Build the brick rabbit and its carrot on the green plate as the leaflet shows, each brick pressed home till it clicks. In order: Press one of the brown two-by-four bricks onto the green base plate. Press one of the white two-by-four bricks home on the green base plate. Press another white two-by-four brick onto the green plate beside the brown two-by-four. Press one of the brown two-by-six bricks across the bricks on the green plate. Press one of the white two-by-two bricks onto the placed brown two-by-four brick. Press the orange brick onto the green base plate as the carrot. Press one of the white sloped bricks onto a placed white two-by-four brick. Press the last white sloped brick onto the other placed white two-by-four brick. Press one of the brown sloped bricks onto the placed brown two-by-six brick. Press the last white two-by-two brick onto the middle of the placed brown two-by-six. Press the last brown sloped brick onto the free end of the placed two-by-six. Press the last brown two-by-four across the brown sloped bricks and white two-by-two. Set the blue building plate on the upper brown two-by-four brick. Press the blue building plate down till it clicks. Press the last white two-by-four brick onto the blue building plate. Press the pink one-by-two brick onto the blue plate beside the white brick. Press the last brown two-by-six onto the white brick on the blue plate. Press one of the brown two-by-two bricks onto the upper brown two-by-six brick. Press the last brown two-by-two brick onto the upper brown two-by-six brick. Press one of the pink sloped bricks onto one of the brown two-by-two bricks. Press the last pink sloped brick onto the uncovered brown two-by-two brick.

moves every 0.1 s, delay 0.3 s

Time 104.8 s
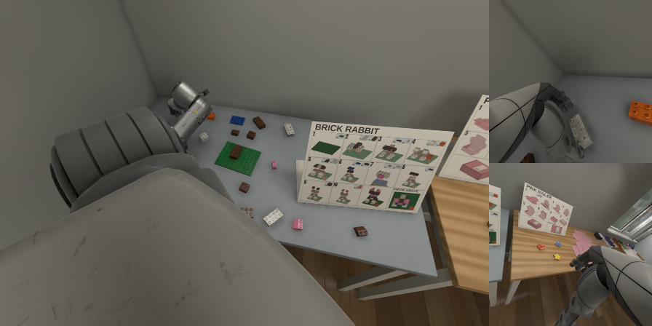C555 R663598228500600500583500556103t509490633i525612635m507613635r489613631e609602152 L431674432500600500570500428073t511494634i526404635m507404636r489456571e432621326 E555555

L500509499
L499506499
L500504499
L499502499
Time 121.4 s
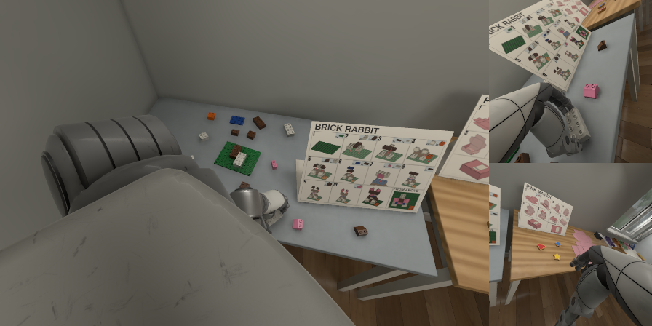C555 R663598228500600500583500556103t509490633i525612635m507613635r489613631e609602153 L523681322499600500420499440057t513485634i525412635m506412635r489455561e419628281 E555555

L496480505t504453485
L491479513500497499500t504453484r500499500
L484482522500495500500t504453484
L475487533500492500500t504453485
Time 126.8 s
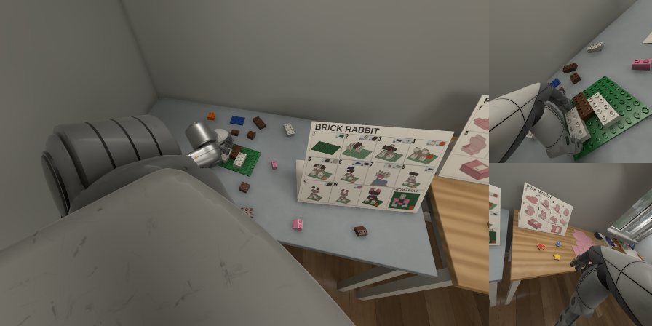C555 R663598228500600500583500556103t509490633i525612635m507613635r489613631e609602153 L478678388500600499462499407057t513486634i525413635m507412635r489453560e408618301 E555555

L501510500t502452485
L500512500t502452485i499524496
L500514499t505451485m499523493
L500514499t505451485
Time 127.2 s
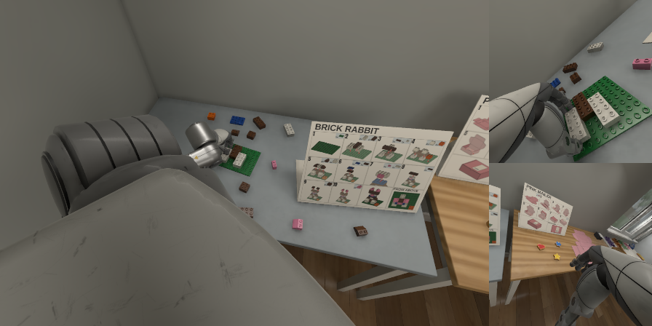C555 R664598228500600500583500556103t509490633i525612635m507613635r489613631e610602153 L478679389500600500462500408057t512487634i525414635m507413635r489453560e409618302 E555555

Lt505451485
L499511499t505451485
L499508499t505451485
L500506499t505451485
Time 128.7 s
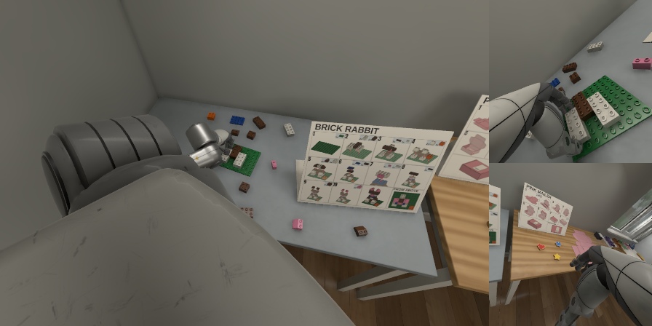C555 R663598228500600500583500556103t509490633i525612635m507613635r489613631e610602153 L478679388500600499462500407057t512487634i526414635m507413635r489453560e409618301 E555555

L499499499t500500499i500499500m500499500
L499497499t499504500i500495500m500496500
L499496500t499507500i500492500m500491500r500502505
L499493500i500492500m500491500
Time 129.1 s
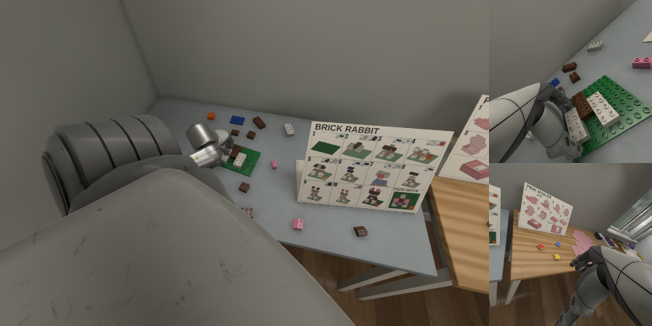C555 R663598228500600500583500556103t509490633i525612635m507613635r489613631e609602153 L478679388500600499462499407062t512490634i526412635m507411635r489453560e409618301 E555555

L500491500t500502500i499496500m500495500r500501506
L500491499t500499500i499500500m499500500r500501506
L500493499t500498500m500502500r500501505
L499495499m500502500r500501503
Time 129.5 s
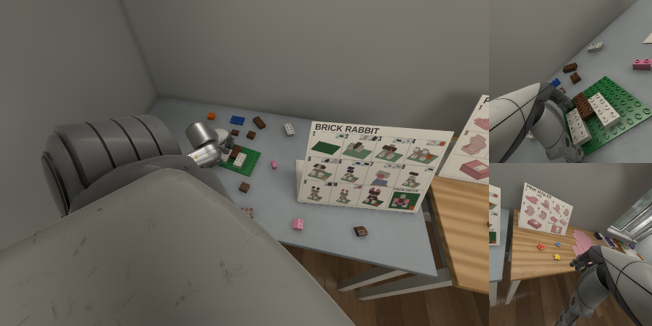C555 R663598228500600500583500556103t509490633i525612635m507613635r489613631e610602153 L478677388500600499462499407077t511496634i526403635m507402635r489455566e408617301 E555555

Li500501500
Lr500500501
hold
hold
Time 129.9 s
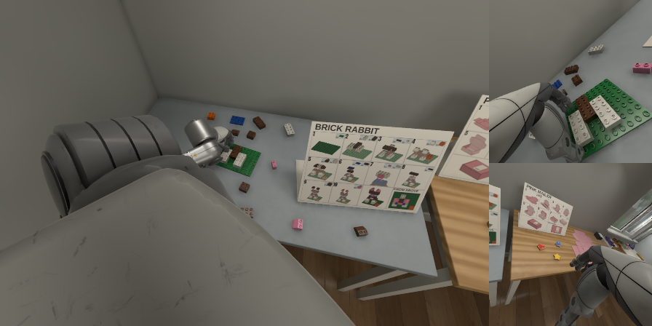C555 R663598228500600500583500556103t509490633i525612635m507613635r489613631e610602153 L478675388500600499462499407074t511494634i525404635m507404635r489456571e407617301 E555555

L499496500t501495500i500503500m500503500
L496492500t501492500i500507500m500507500
L488489502t502490500i500510500m500510500
L477489503t502490500i500510500m500511500
L463491506500501500500t500500501i501500500m500503500e474475500
L452494507500502500500t500489499i500505499m500505499r500500499
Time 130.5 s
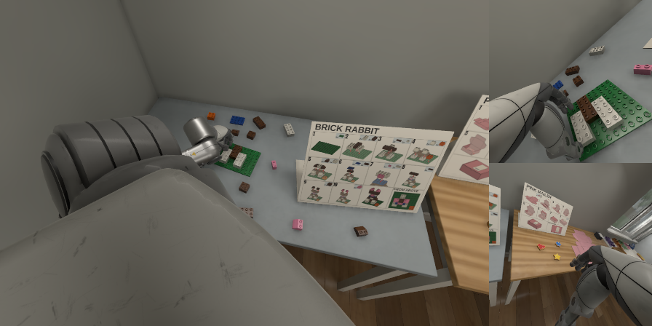C555 R663598228500600500583500556103t509490633i525612635m507613635r489613631e609602153 L477673388500600499462499407063t512488634i525409635m507409635r489456571e407616302 E555555

L445496509500502500500t500501500i500502500m500501500r500501500
L442498509500502500500t500498500i500505500m500504500
L442499509501502500500t500495500i500502500
L442499509501502500500t502477495i499510498m500510497r500499498
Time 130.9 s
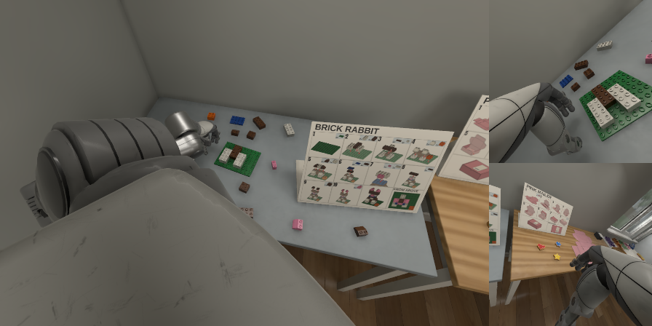C555 R663598228500600500583500556103t509490633i525612635m507613635r489613631e610602153 L459670391500600499460499408045t514479634i526418635m507418635r489456571e394604301 E555555

L441499509t500499500i500501500m500501500r500499500
L441499509500502500500r500500501
L442499509500502500500
L445500509500502500500
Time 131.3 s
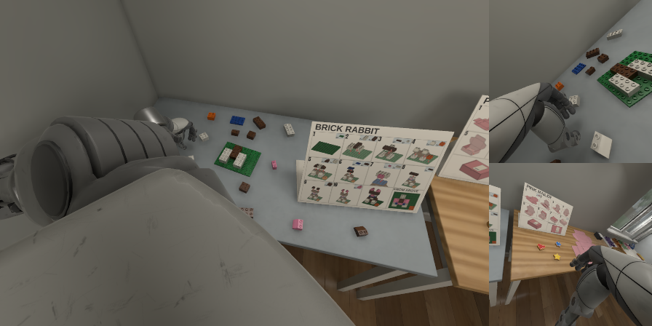C555 R664598228500600500583500556103t509490633i525612635m507613635r489613631e610602153 L436670395500600500458500409026t516467632i525424634m507424634r489456570e384589301 E555555

L454503507
L465505505501501500500
L479505502
L489504500
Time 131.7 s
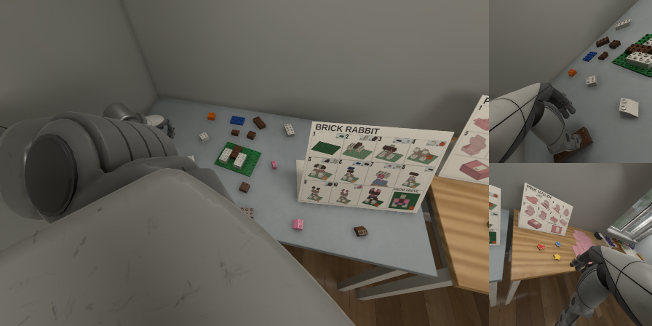C555 R664598228500600500583500556103t509490633i525612635m507613635r489613631e610602153 L416670399501600499455500411041t514478634i526420635m507421635r489457572e380576305 E555555

L496502499500500501500
hold
hold
hold
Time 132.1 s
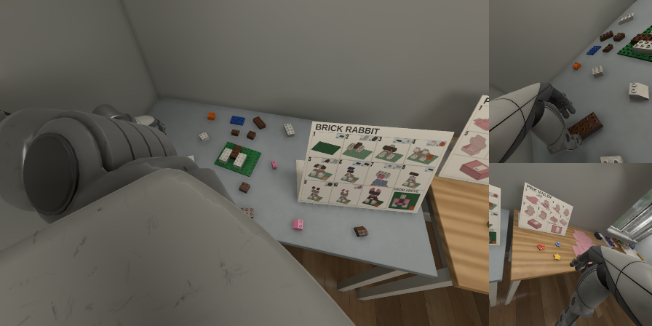C555 R664598228500600500583500556103t509490633i525612635m507613635r489613631e610602153 L408673400501600500454500411041t514478634i526420635m507421635r489457572e379568311 E555555

hold
hold
hold
L501499499
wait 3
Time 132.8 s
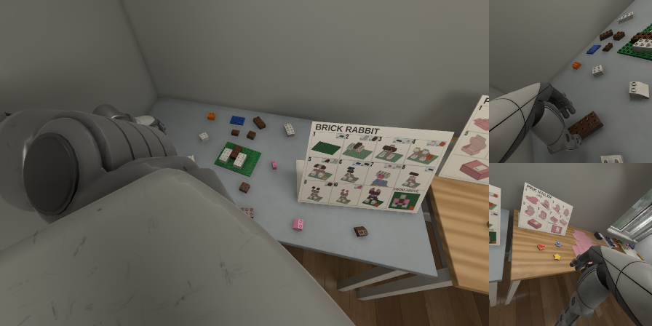C555 R664598228500600500583500556103t509490633i525612635m507613635r489613631e610602153 L408673400500600500454500411041t514478634i526420635m507421635r489457572e379569311 E555555

L500503498
L500506498
L500510499
L500512499
L500512499
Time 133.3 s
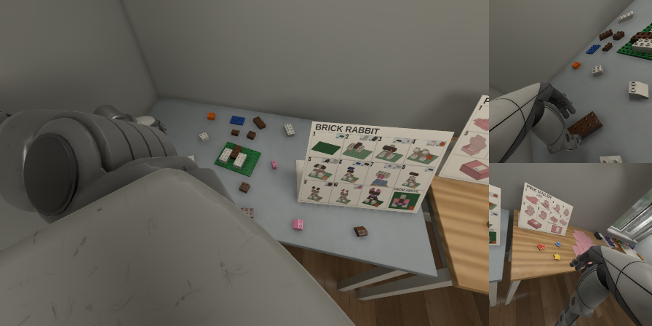C555 R664598228500600500583500556103t509490633i525612635m507613635r489613631e610602153 L408674400500600500454500411041t514478634i526420635m507421635r489457572e380570311 E555555

L499510499
L500506499
L500504499
hold
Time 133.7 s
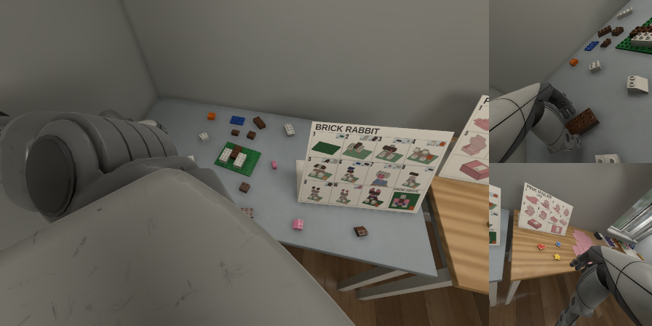C555 R664598228500600500583500556103t509490633i525612635m507613635r489613631e610602153 L408679400500600500454500411041t514478634i526420635m507421635r489457572e381573312 E555555

hold
hold
Lt501496500i500503500m500503500
Lt501495500i500504500m500504500
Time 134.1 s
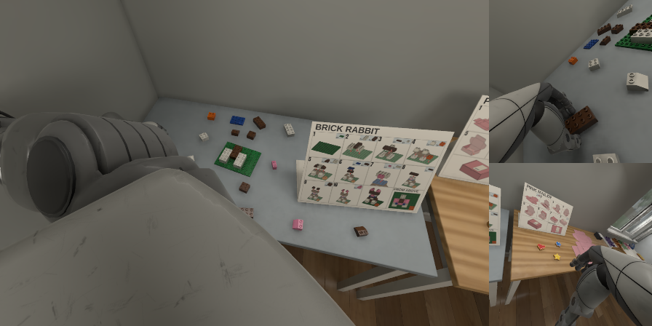C555 R664598228500600500583500556103t509490633i525612635m507613635r489613631e610602153 L408681400500600500454500411041t514478634i526420635m507421635r489457572e382574312 E555555

L499500499t501495500i500504500m500504500
Lt501496500i500504500m500504500
L500499499i500504500m500504500
Lt500500501i500504500m500504500
Lt500499500i500499500m500501500
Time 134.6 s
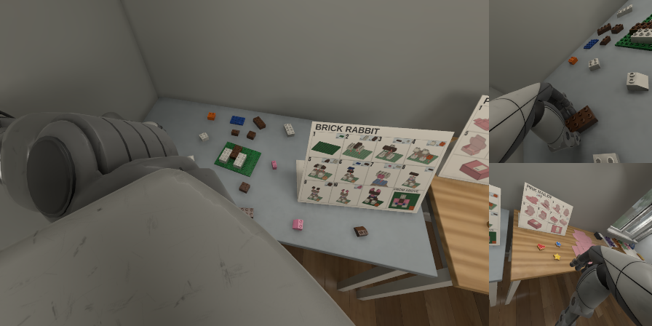C555 R664598228500600500583500556103t509490633i525612635m507613635r489613631e610602153 L408681400500600500455500411031t515473634i526425635m507425635r489457572e382574312 E555555

Lt502482495i499506498m500507497r500500498
Lt504465487i498515495m499514494r500500497
Lt505457480i497522493m499520491r500500497
Lt505459481r500500497
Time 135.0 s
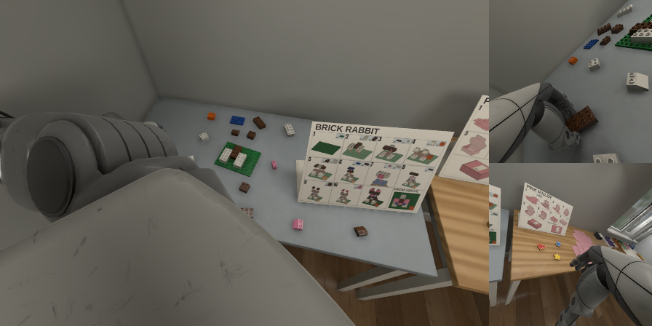C555 R664598228500600500583500556103t509490633i525612635m507613635r489613631e610602153 L408681400500600500454500411029t515472634i526427635m507427635r489457572e382574312 E555555

Lt505459480i497523492m499522490r500500497
L500500499t505459481r500500497
L499500499t505459481r500499497
L499499499t505459481r500499497
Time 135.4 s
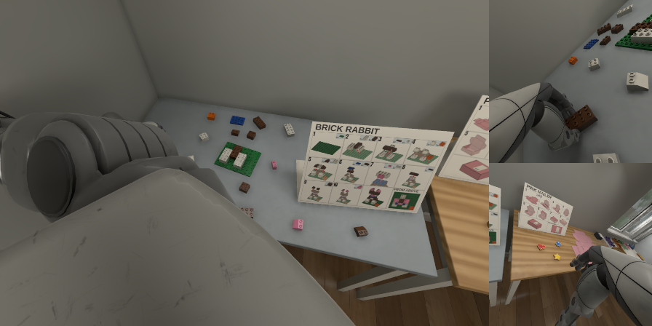C555 R664598228500600500583500556103t509490633i525612635m507613635r489613631e610602153 L408681400500600500454500411025t515468633i525427635m506427635r489457567e382574312 E555555

Lt505459480r500499497
L500497499t504459480r500499497
L500494499t504459480
L501488499t504459481r500499499
